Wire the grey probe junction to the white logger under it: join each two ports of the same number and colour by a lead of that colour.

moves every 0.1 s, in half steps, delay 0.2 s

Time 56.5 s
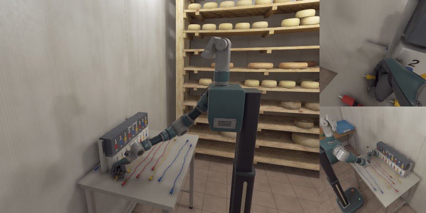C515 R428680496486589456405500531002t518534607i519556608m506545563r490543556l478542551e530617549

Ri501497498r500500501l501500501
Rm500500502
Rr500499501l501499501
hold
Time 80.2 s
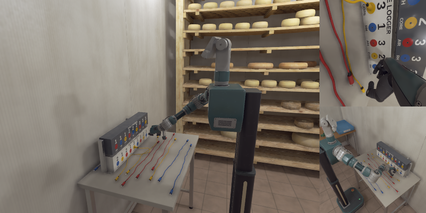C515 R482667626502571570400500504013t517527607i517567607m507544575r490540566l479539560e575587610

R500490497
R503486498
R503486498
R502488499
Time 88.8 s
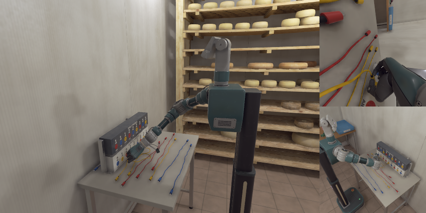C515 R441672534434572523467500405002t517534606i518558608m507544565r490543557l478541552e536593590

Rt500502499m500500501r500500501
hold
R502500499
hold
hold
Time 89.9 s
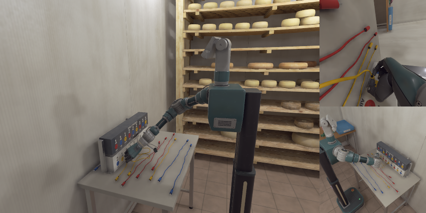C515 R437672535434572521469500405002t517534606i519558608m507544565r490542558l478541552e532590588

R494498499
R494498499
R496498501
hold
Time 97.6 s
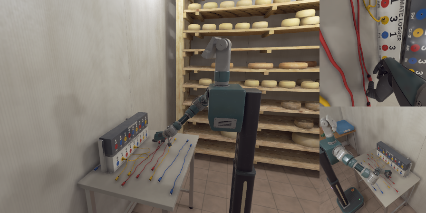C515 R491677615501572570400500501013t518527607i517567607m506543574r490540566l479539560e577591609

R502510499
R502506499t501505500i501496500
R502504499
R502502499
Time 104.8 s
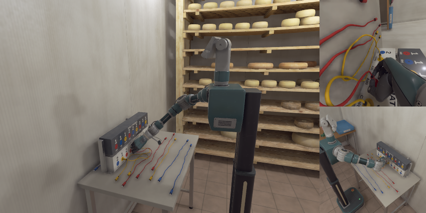C515 R444672565433571522469500405002t517534606i518558608m506544566r490542559l478541553e544585600

R492498503t503525483i505477483l500501499
R489496505t504527480i506475480m500500499r500500499
R488496507t505530477i507473477
R486498505t505531476i507472476
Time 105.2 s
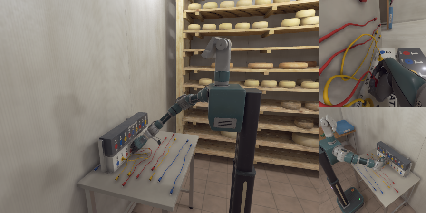C515 R443672565433571521469500405002t517534606i519557608m506545564r490543557l478542552e543585600

R485496506
R482496506
R480496507
hold
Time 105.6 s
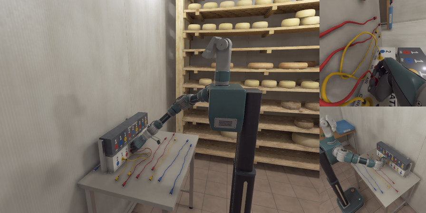C515 R442671566433571521469500405001t517535606i519558608m506545563r490543556l478542551e542585599

hold
Rt505526480i507471475
R499506506t506521485i506474480
Ri506475481
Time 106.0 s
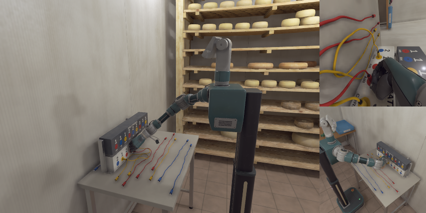C515 R440670565433571521470500405000t516544601i519554605m506545563r490543556l478542551e540584598

R505508504t505514491i504482488m500500502r500500502l500499501
R508508501t503500500i500498498m500499507r500499504l500499503
R511508502t502488504i498510502m500499506r500499506l501497506
R516508501t502487504i498511502m500499508r500499504l501498507
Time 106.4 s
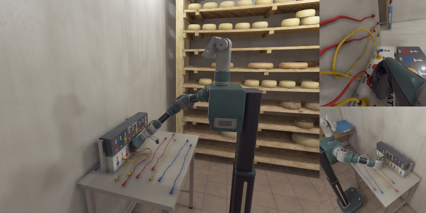C515 R440670565433571521469499405000t515544602i519552605m506545564r490542557l478541551e540585598

R525510494t503486506
R530514490t503496505i500497501m500500504r500499504l500500503
R523512491t503501501i501496499
R509500496t501505497i501495498m500500499r500499502l500500499
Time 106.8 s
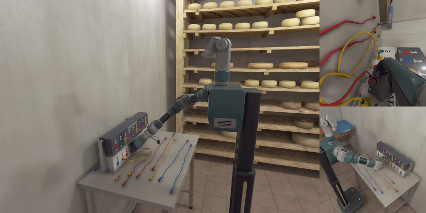C515 R442671565433571522469500405004t515534604i518562607m506543572r490541562l479539558e542585599

Rt500501499i500498500m500500501r500500501l500500501
Rt500504498i500496499m500501500l501500500
Rt501514493i502487493m500500498r500500498l500500499
Rt503523485i505479485m500500497r500500497l501500497
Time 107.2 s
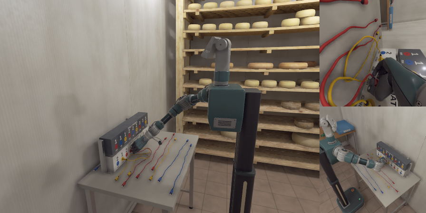C515 R445672564433571522469500405000t518535605i519557607m506543573r490540565l479539559e545586600

Rt503522486i504481486m500500497
Rt502518490i501484490m500500497r500500497l501501497
R496496498t503514493i502487492m500500497r500500497
R490496500t502510495i501490495m500500497l500500498
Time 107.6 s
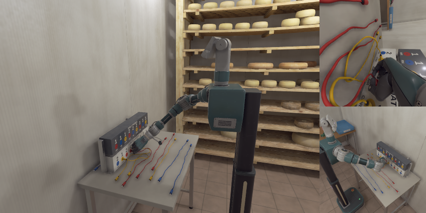C515 R445673564433571522469500405000t517538605i519555607m506543570r491540563l479539557e545586600

R484496502t502506497i501494497m500500497r500500497l500500498
R482496503t501504499i501497499m500500497l500500498
R480494507t500503500i500498500m500500497r499501497l500501498
R479492508t499502501m500501498
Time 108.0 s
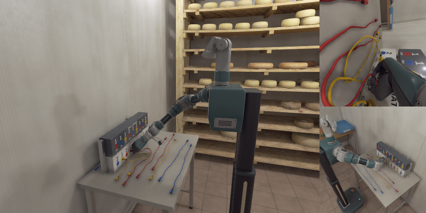C515 R445673564433572521470500405000t518538604i519554606m506544567r491540559l479540554e544586600

Ri500498500r499502499l500501499
R482492506m500501501r500501500l500501500
Rr500501501
hold
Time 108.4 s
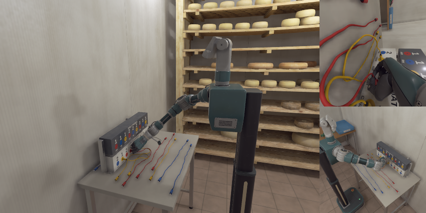C515 R444673564433572521470500405000t519538605i519554606m506544564r490542557l478541552e543586599

hold
R490492503t498499501i499502501m500499502r500500502l501500501
R497490500t498493502i498508501m500499505r500500504l501498505
R508484497t498490502i498512501r500499504l500499504
R521478492500502500500t498489503i498512501l500499502
R536470488500506500500t498491502i499506500m500500502r500500502l500500502
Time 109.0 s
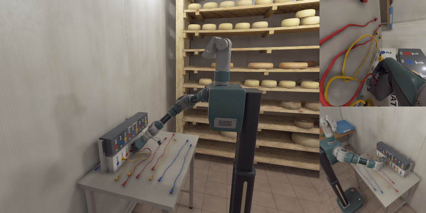C515 R444672564433571521469500405001t519535605i518558607m506544568r490542561l479540555e543586599

R547466483500514500500t500497500m500500504r500500502
R559468482500524500500t500500499m500500504r500500502
R567474486500530500500r500500502l500500501
R565484507500536500500
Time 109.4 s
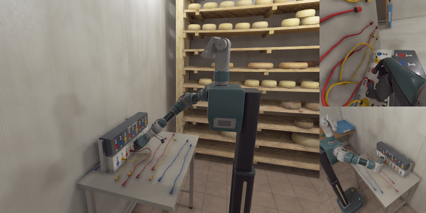C515 R451666562435571526463500407015t517526607i517567607m506543572r490541564l478540558e549583604

R558490532500538500500r500499501l500499501
R550498555500538500500r500499501
R545502569502538499500e548500512
R543506573502540499500e540496511
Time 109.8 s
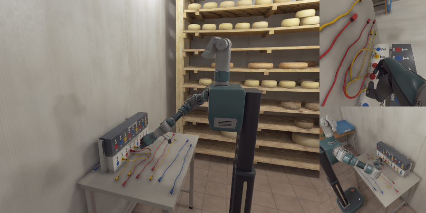C515 R463663565443572540443499418014t517526607i517567608m506544574r490541565l478540559e563587608

R543506573501540502500e539496509
R545506571501540502500
R546504573500538500500
R543504573500538500500
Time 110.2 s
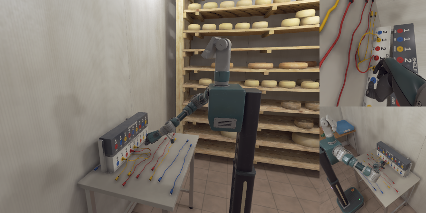C515 R474664583458572556420499440014t517527607i517567608m506544574r490540566l478539559e573587610

R544504574502540499500
R545504571502540499500
R543502573500538500500
R546506573500538500500
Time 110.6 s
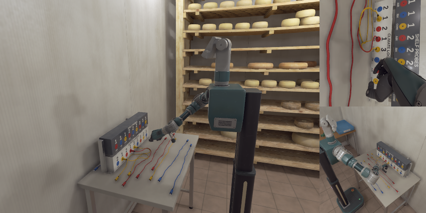C515 R483666600476572565406500465014t517526607i517567608m506544574r490540566l478539559e579585611

R544504574502540499500
R544504574502540499500e508490504
R542504571501540502500e505490504
R540512568501538502500
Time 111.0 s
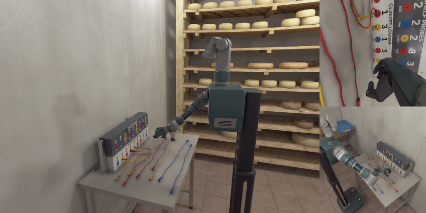C515 R493667616495572569400500493014t517526607i517567608m506544574r490540566l478539559e583584612

R538520559500538500500
R530528548500538500500
R523532538502534499500
R517528523502526499500
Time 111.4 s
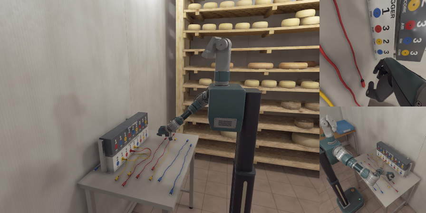C515 R502670630514572568402499521014t517526607i517567608m506544574r490540566l478539559e584583612

R511518512500518500500
R506508505
hold
hold
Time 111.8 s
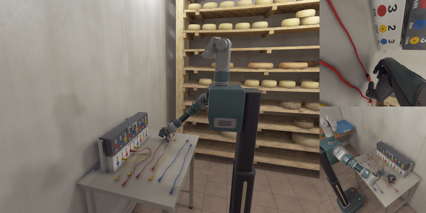C515 R505676635526572564407500538014t517526607i517567608m506544574r490540566l478539559e581588610

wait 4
R500498497
hold
hold
R499502498502502499500
R497510500
R498516501500502500500
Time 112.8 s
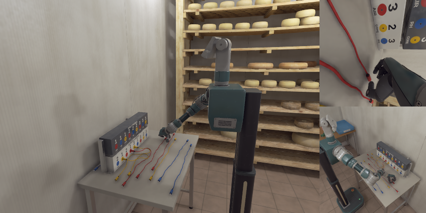C515 R505676635526572564407500537014t517526607i517567608m506544574r490540566l478539559e581588610

R500520500500502500500
R500518500
R500512497
R502506499t500505500i500495500
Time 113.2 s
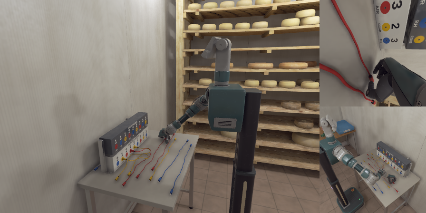C515 R505679635527572564408500539014t517526607i517567608m506544574r490540566l478539559e579591609

R503504498t501505500
R503502498500500500500
Ri501495500
R503500498
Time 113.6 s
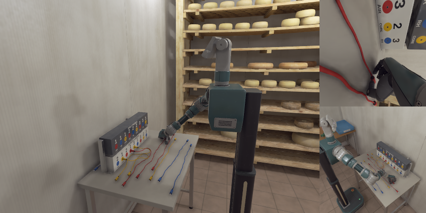C515 R504680635527572564408500539010t517530606i518565607m506544574r490540566l478539559e578592608

Rt501502500i501495500
Rt500502500i500496500
Rt500503500i500496500
Rt500502500i500498500
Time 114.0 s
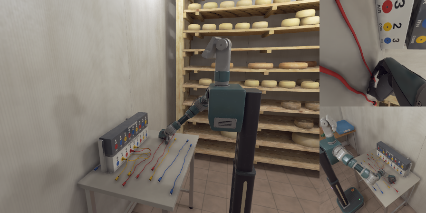C515 R504680636527572564408500539005t517532606i518560607m506544574r490540566l478539559e578592608

Rt500501499i500498499
R505500496t501504498i501495498m500500497r500500497l501501498
Rt501506496i501493496
Rt501506497m500500497r500500497l501501497
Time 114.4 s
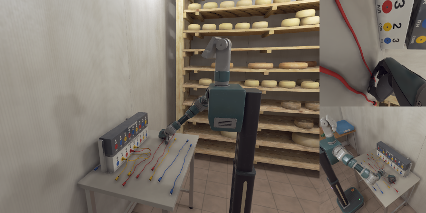C515 R504680635527572564408500539002t517534606i518558608m506544574r490540566l478539559e578592608

Rt501507497i502492497m500500497r500500497
Rm500500497r500500497l500500498
Rm500500497r500500497l500500498
Rm500500497r500500497l500500498
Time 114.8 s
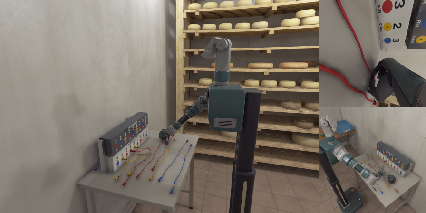C515 R505680635527572564408500539002t518534606i518558607m507544570r490540562l479540556e579592609

R501498494
R500492490m500500497r500501497l500501498
R495482484
R492468479500496500500t501506497i500494496m500500497l500501498
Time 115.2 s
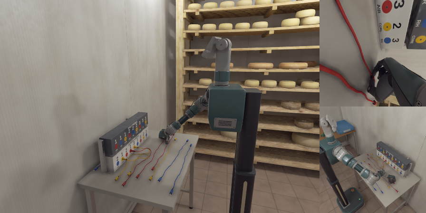C515 R505680635527572564408500539002t518534606i520557608m507544567r490540559l479540554e579592609

R490460473500490500500t500503498i499496497m500501498r500501499
R489458471500482500500t500503499i499497498m500501499r499502499
R486460471500474500500m500501501r499501500
R486460473500466500500l500500501
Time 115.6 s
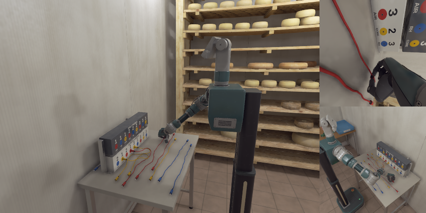C515 R503675631525572565407500536002t518534606i519558608m507544563r490541557l478541552e580589610

R484466475500462500500r500500501
R483474473500462500500
R479484471500462500500
R477492472500462500500
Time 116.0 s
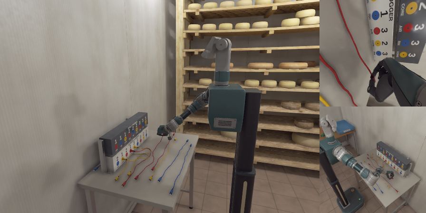C515 R500668627513572568402500518003t518534606i518558608m507545564r490542557l478541552e584583612

R476498470500462500500
R479500471500462500500
R478502469500462500500
R476502470498462501500
